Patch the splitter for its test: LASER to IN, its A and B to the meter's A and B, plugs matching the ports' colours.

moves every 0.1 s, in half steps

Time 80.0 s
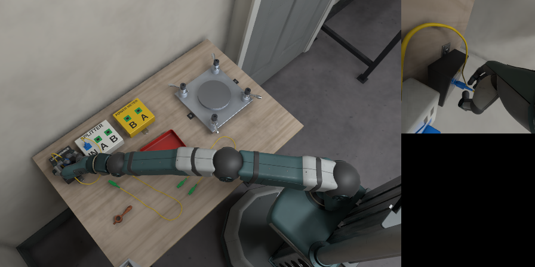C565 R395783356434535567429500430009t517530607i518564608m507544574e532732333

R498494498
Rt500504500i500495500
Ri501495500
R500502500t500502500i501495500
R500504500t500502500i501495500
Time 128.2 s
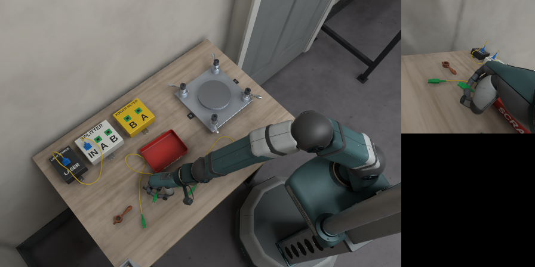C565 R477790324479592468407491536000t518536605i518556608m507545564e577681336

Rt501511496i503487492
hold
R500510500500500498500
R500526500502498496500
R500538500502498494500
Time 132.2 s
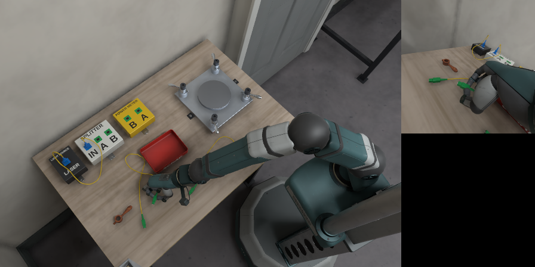C565 R477794323482592465409498541000t518536606i518558608m506544563e575683336

R498546494t500503499i500496498m500501499
R498538496496504500500
R500526498492508502500t501502499m500500501
R500516500488512506500i501497498
R502508500484516510500t500502499m500499502
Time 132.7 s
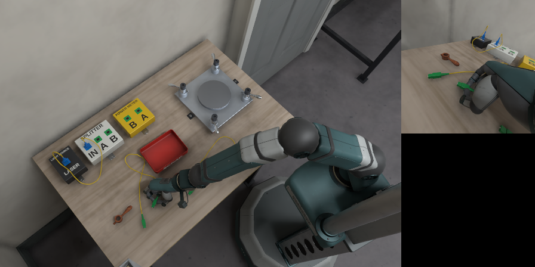C565 R476802322478589459412500548001t519535606i518558608m506545563e571688335

R502502502478520514500
R502500502476522514500m500500502
R502500500478518514500
R502500500486510510500t500502500
R500500500m500500501
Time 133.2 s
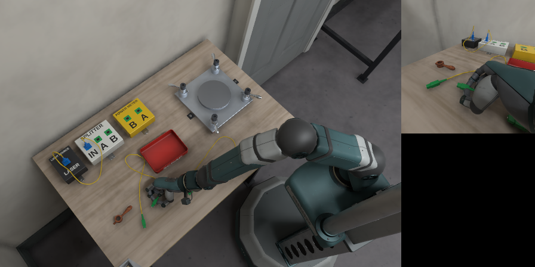C565 R476801322462578450420500560001t518535606i519558608m506545565e570689335

hold
R500500500500500500500
Rt500503499m500500501
Rt501506498i501494497
R500498500t501508496i501492495m500500499
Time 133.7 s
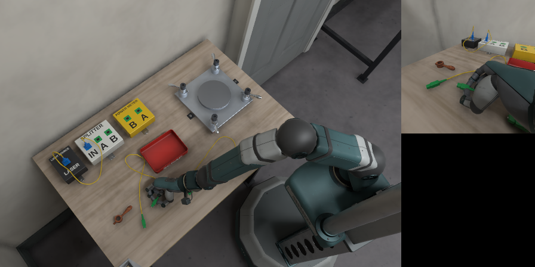C565 R476801322462578450420500560001t518535606i519558608m506544567e570690335

R500480500m500500497
R500458500
R502446500
R502450500m500501499
R500468500
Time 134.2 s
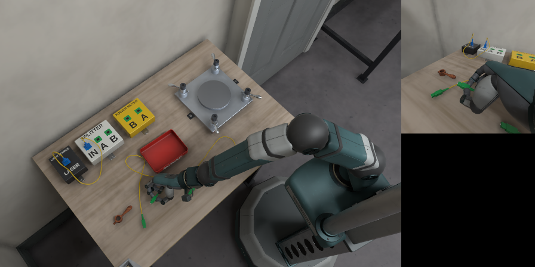C565 R476790322462578450420500560000t518536605i518558608m506545563e575683336

hold
hold
hold
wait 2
R496466504502498500500
R490436510508494502500
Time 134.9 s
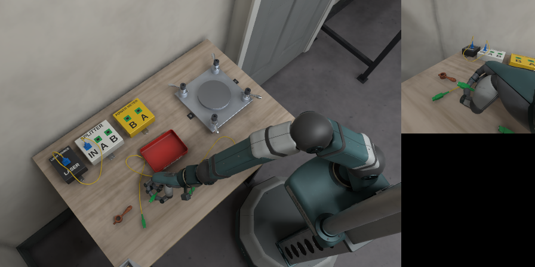C565 R475785322462578451420499559000t518536605i518558608m506545563e577681336

R476434524526484508500
R460454540542474512500
R448470547552470515500
R447480551556470515500t501508496i502490494
R447484551558470515500t501510495i502488493
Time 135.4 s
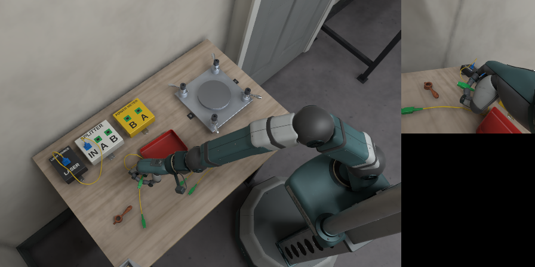C565 R464776334462590478410469531000t518536605i518558608m506545563e577680339

R447488551560470515500t501512494i503487492
R449488551560472513500t501514493i503486491
R449488551560474513500t502515492i504485490
R451488552562476513500t502516491i504484489
R451490550562476511500
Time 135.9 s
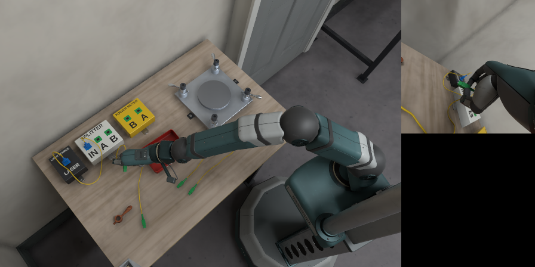C565 R449773349452586518412454485000t518536606i518557607m506545563e572687343

R449490549564478511500
R449492549564480511500
R451492552564482509500
R451492550564482509500
R451492550566484509500
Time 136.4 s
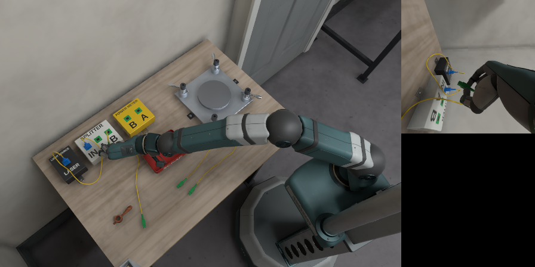C565 R435769364440560553422469446000t518536606i519557607m506545563e565698346

R451496550564486509500
R455498550556490507500
R458502546544494504500
R462512540526498502500
R466522536512502502500
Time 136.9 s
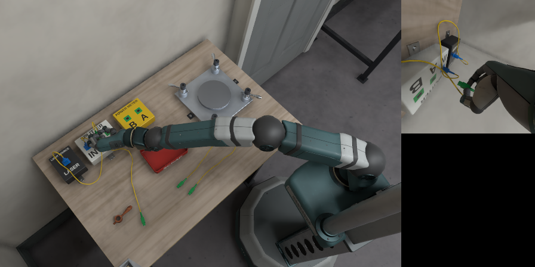C565 R423770376434534567426490433000t518536606i519557607m506545563e559714350

R476526528
R486524516t502514492i503486491m500500499
R494514506t502513493i503486492
Rt501509496i502490495
Rt500506497i501493496
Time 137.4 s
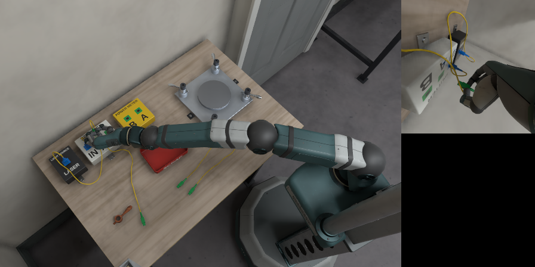C565 R420774380435533568426490434000t518536606i518557608m506545562e557724352

R502500498
hold
hold
hold
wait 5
R518484480498498500500
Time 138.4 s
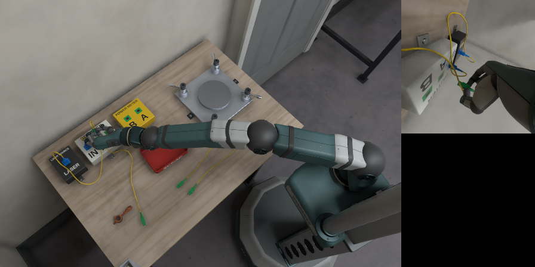C565 R421774379435533568426490434000t518536606i518557608m506545562e557724352

R540472462494498498500t501509496i502491495
R556472461478502494500t501510495i502490494
R562488473458508490500t501512494i502488493
R562504487444516485500t502514493i503486492
R564510495436522483500t502516491i502484490
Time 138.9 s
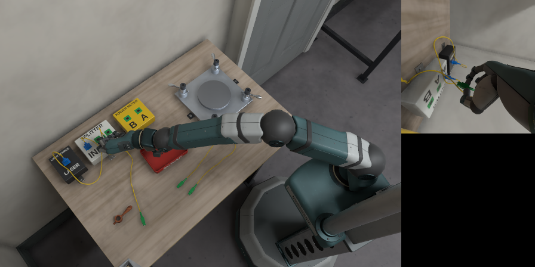C565 R435771371440554559422478442000t518536606i524556608m506545562e564702349

R562512499436526483500t503518489i499484489
R560514499436528483500t503520487i503482487
R560516499438532483500i504482488
R560516499440534485500
R560516501442536485500
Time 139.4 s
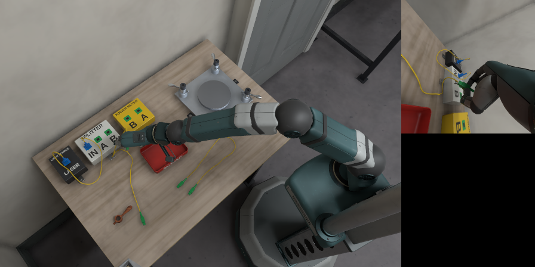C565 R452776369463588530407467482000t517536606i519556607m506545562e571690350

R560518501442538485500t503518489i503484490
R558518501444542485500t503516491i503486491
R560518501446544483500
R560520499448544483500t502514493i502488493
R560520499450546485500t502510495i502491495
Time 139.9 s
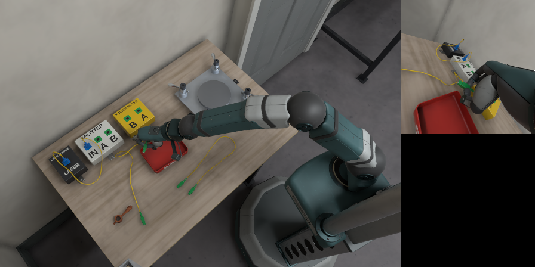C565 R469782367480598493407484533000t518536606i519556607m506545562e576683352

R558520501454546486500
R552520501460544488500t502509495i501492495
R540528498472532490500
R526540498482520494500
R512548500492510496500
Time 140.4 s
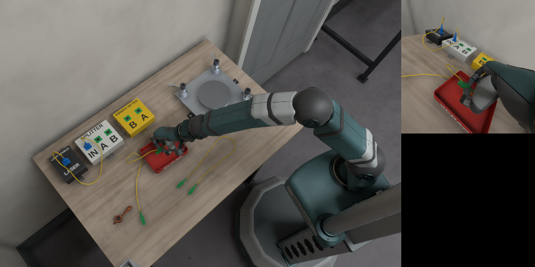C565 R481789366483593468423507564000t518536606i518557607m506545562e579680353

R504548502i502491496
R504544498
R506536494
R512522486500498500500
R516506482
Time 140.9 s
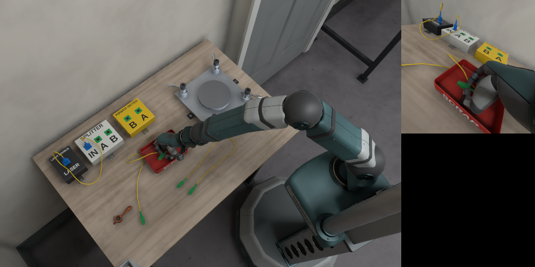C565 R483799364483593467424509564000t518536606i520557608m506545562e575685353

R520500478500498500500
R518498478500496500500
R518500478500496500500
R518500478500496500500
R512500486
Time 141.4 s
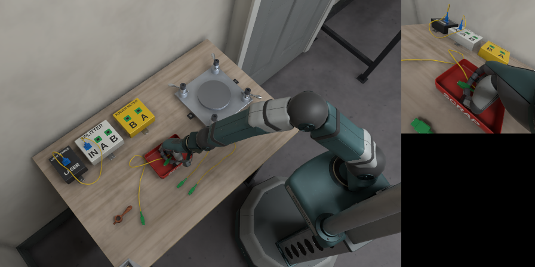C565 R488799359484593467422508562000t518536606i520557608m506545562e577682351

hold
R500500498
hold
hold
hold
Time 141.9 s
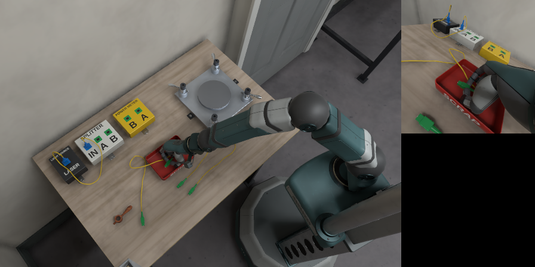C565 R488799358484593467422509562000t518536606i520557608m506545562e577681350

hold
hold
R502500498
R504500496
hold
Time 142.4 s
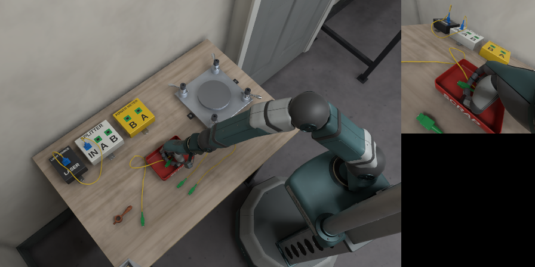C565 R489799358484593467422509562000t518536606i520557608m506545562e577681350

R502496498
R500478502
R498456500
R498448492500498502500
R500456476500496502500
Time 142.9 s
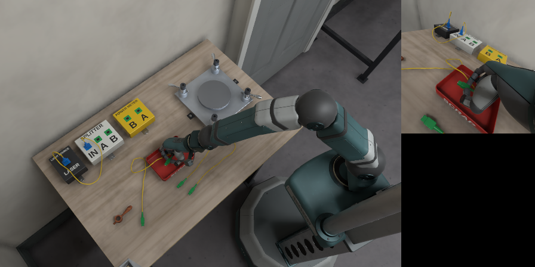C565 R488792357484593467421508561000t518536606i520557608m506545562e581677349

R503476448500492504500
R505492424498488508500
R507502412498486508500
R505504412498486508500
R505508414498486508500
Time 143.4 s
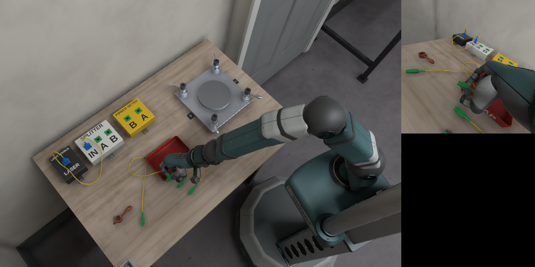C565 R490789339482592464415504553000t518536606i520557608m506545562e583675342

R503514418498488508500
R497528430498488504500
R491538446498490502500
R488540458
R490536464500494502500
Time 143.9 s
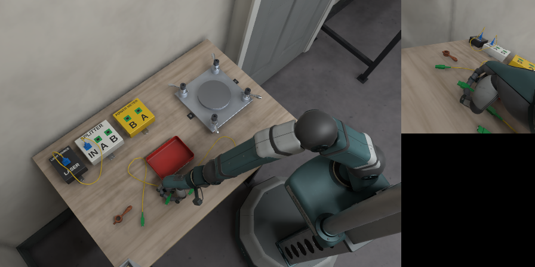C565 R488797322482590461410501545000t518536606i520557608m506545562e578680336

R490528470500494500500
R490522474500496500500t500507497i500493496
R494512484t500502499i500497499
Rt500499500i500501500
Rt500497501i500503500
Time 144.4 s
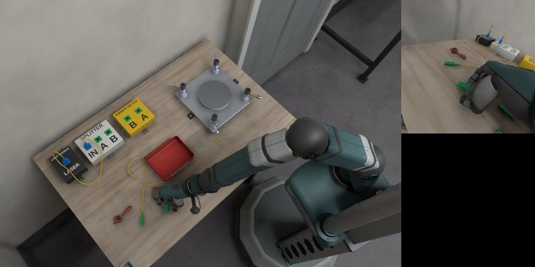C565 R486802317483590461409501542002t518535606i519558608m506545562e574684333

R500500500500500500500t500495501i500505500
Rt499490501i499510499m500499505
Rt500493501i499508500m500499506
Rm500500506
Rt499499499i499500500m500500506
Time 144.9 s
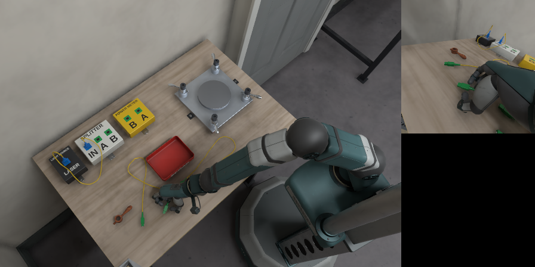C565 R486802317483590461409501542015t518526607i518568608m506544568e574684333

Rt499500499m500500505
R500496500m500499505
R500484500t500501500
R500468500
R502460500
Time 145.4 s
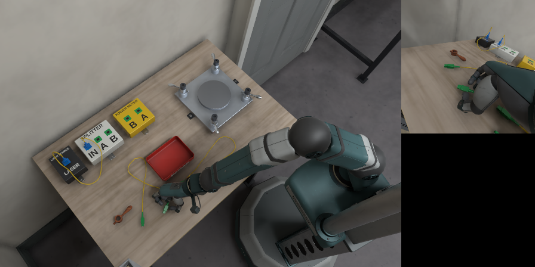C565 R486798317483590461409501542014t517527606i517567608m506544574e576682333

R502462500
R500478500
R500492500
hold
hold
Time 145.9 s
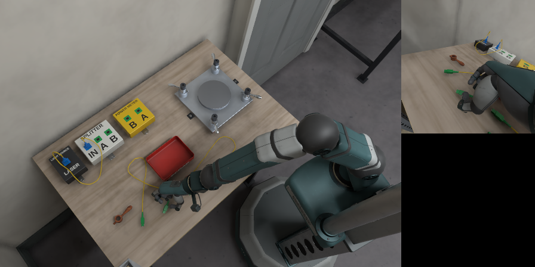C565 R486793317483590461409501542013t517527606i517567608m506543574e579679334

hold
R514502512508494508500i500499500
R528502522514488518500t500503499i500497499m500500499
R530502526516486520500t500501500i500499500m499500500
R526504522516488516500
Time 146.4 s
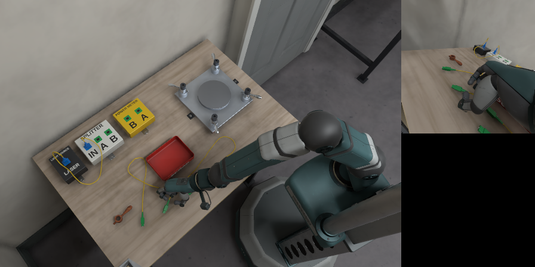C565 R491793321476591467407489535011t517528606i517565607m506543574e580677335

R516502512510494510500m500500501
R506500504
R500500500500500500500
R500500500
hold
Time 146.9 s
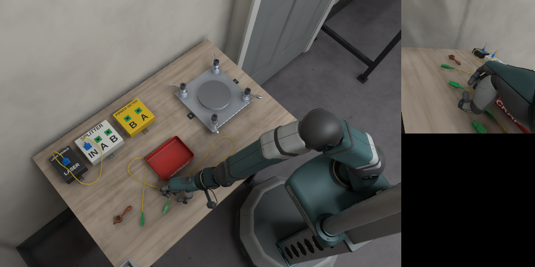C565 R492794322473592470407483531012t517528606i517566608m506543574e581677335

hold
hold
R482508486496500500500
R466516474492502500500
R464522472492502500500
R472524480494502500500
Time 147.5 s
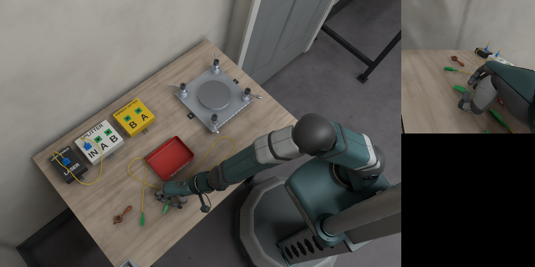C565 R487797318473590467407485533012t517528606i517566608m506543574e577681334

R484524490
R494526496
R500516498
hold
R500504500t500504501i500495500
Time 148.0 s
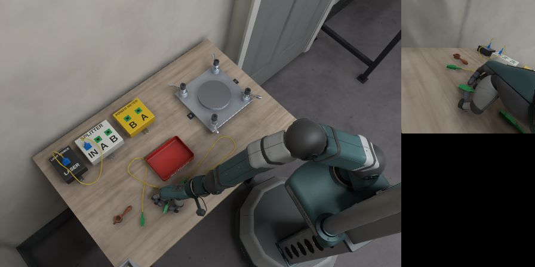C565 R485801316473590465407485534011t517529606i517566608m506543574e574685333

hold
Ri501495500
Rt500502500i501495500
Rt500502500i501495500
Rt499498500i500495500
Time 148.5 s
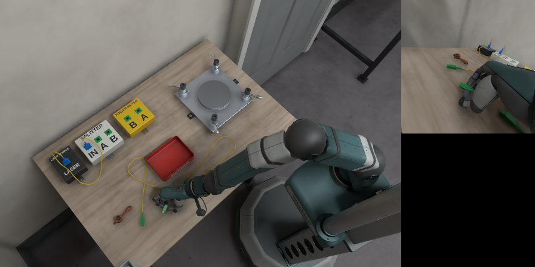C565 R485801316473590465407485534003t518533606i519559608m506543574e573685333

Rt500498500i500499499
Rt500505498i501494496m500500498
Rt501512494i503489492m500500497
Rt501517492i503485491m500500497
R500488500t501511495i501489493m500500497
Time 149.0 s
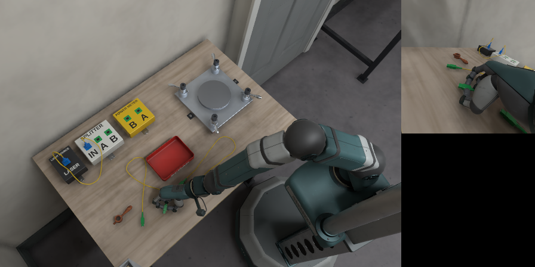C565 R485801316473590465407485534000t518535605i523557608m506543572e573685333

R502466500t500508497i497491495m500500497
R502452500t501506498i499492496m500500497
R500446500m500500497
R498458500m500500497
R500480500500500500500
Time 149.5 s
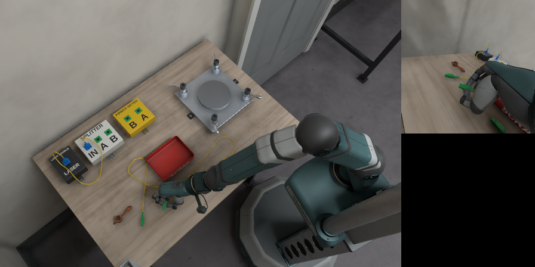C565 R485791317473590465407485534001t518535606i519557608m506544567e579679333

Rm500500497
hold
hold
R496466504502498502500i501492495m500501498
R488436512508496502500
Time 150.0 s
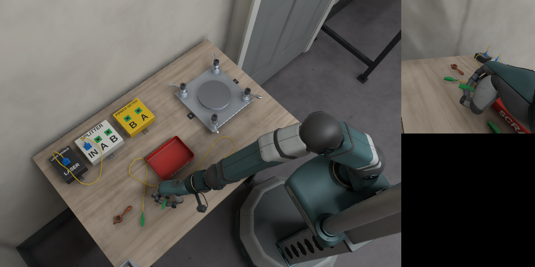C565 R484786317473590466407484533001t518535606i518557608m506544564e581677334

R466434532524486506500
R441452553542476510500
R423470569552472513500t501507496i502491494
R419480575556470515500t501509495i502489493
R421486575560470513500t502511494i503488492
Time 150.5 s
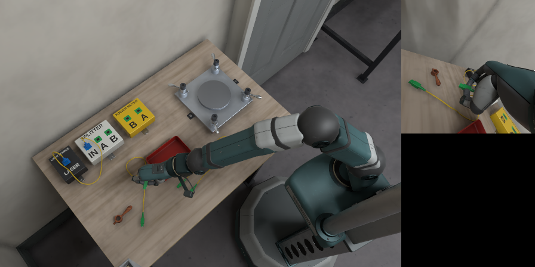C565 R467776334468595499405468500001t518535606i518557608m506545563e580678338

R421488575560470513500t502513493i503486491
R421488575562470511500t502514492i503485490
R421488577562472511500t502516491i504484489
R421488575562474511500
R423490575564474509500t502517491i503482488
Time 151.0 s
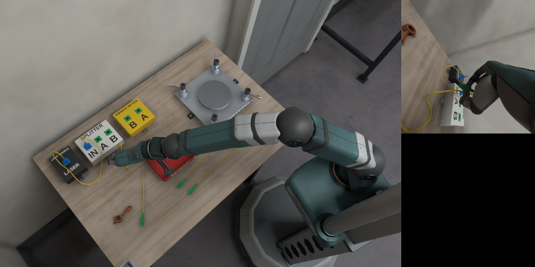C565 R445772355455580540414472457001t519534606i518557608m506545563e570690344

R423492575564476507500
R425494575562478507500
R431498565554482505500
R441502557544486504500
R452512548526494502500t501518490
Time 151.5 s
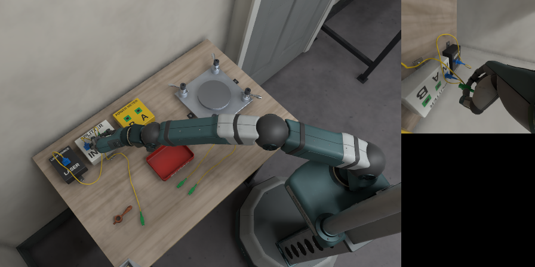C565 R426770374443552564424496435001t519534606i519556609m506545563e560710349

R460520540510500502500
R474526528
R486526516
R494516506t502516491i503483488
Rt502512494i502486491m500501499
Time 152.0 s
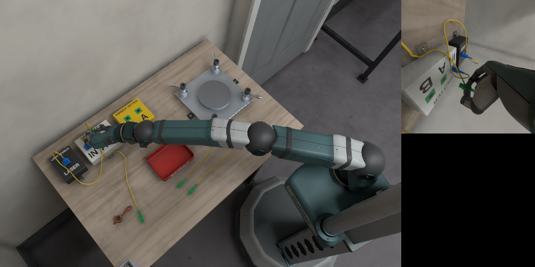C565 R421776379444551565423497436000t517535606i519556609m506545563e557727352

Rt502508496i502490494
R500500498500500500500
Ri500490494
R500500500t501508496
hold
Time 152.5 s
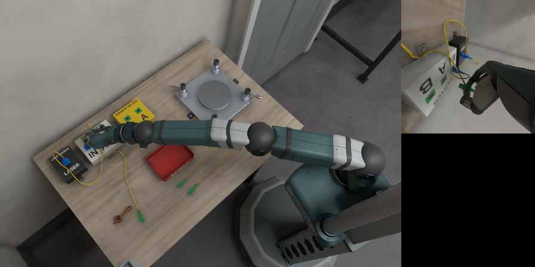C565 R421776379444551565423497436001t517535606i518556609m506546562e556727352

hold
hold
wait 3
R500502500
R500518500506498502500
R502536500512494504500
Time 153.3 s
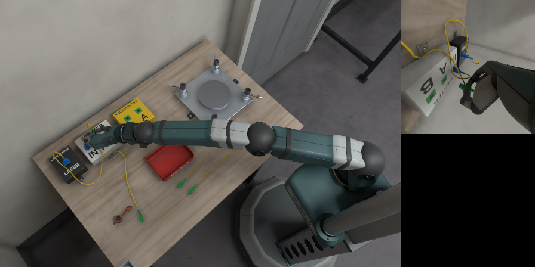C565 R421777379443549566424497436001t517535606i518556609m506546562e556728352

R502542500514494506500
R500536500512496506500
R500524500508496504500
R500514500506498502500
R502510500
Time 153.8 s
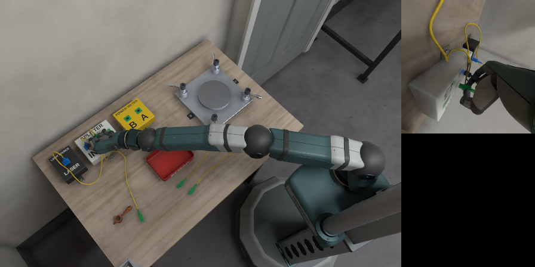C565 R420785379439541568426501433001t517535606i518556609m506546562e556732352

R500508500
R500504500
R500502500
R500502498
hold
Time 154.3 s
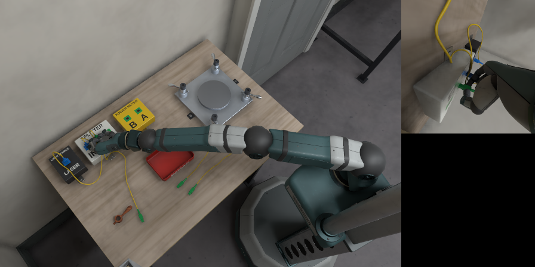C565 R420786379439540568426501433001t517535606i518556609m506546562e556734352

R498504498
R498504498t502510495i502489493m500500501
R498504498t502512494i503487492
R498504500t502514493i503485491
R500504498t503516492i504484489
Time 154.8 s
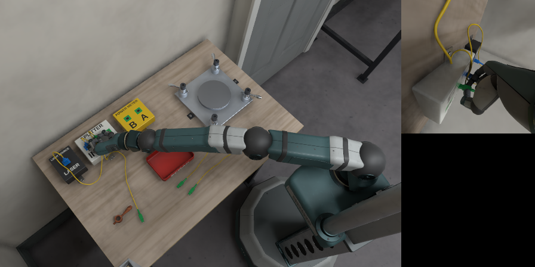C565 R420786379439540568426501433001t516535606i518556609m506546563e556735351

Rt503517491i504483488
Rt503518490i504482487
R500506500
hold
hold
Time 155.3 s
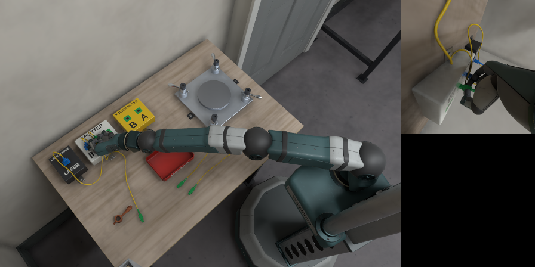C565 R420786378438540568426501433001t516535606i518556609m506546563e556735351

hold
R500506500502500498500t505524484i506476480
R500508500504498498500t505526482i506475478
R502510498506498498500
R502510496508496498500t505526482i506474478
R500512498508496498500
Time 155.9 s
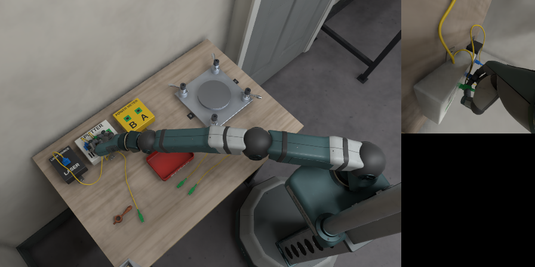C565 R420787378438538568427504431000t516536606i518556609m506546563e556736351

R500514500
R502514500496502500500t506526482i507473477
R502516500490504500500
R500516500494502500500
R500516500500500498500
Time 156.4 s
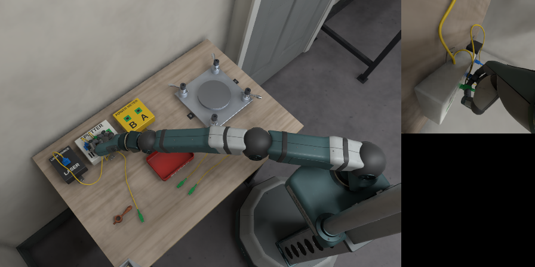C565 R420787378438539568427502432000t516536606i518556610m506546563e556736351

R500516502494502500500
R500516502484506502500
R500516504482508502500
R502516504484506500500
R500514502490504500500
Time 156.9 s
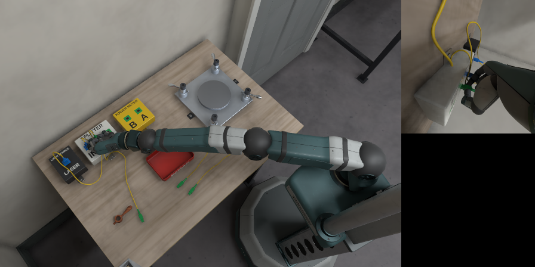C565 R420787379440545566424494435000t515536606i518556610m506546563e556737352

hold
hold
R500508500t506525483i507474478
R500506500t505523485i506476481
R500504500t504517490i504482486m500499502
